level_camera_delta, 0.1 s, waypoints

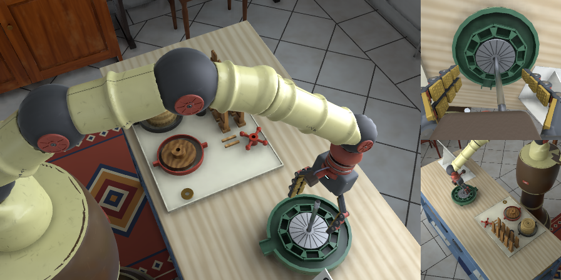R 209 1026 516, -22 96 -16, 55 -1 -83, 118. Base. Camera 1163, -4 81 59, 100 5 0

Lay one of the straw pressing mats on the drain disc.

R491490549499500500504 B500500500
